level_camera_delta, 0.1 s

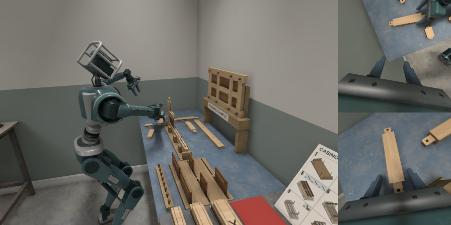R -105 647 1650, 11 79 61, 98 0 -18, 67. L -308 404 1747, 32 90 29, -40 40 -82, 50. Base. Camera 692, -1 33 94, 100 3 0

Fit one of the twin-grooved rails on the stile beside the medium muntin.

R500522500500500500489 L500500500 B500500500
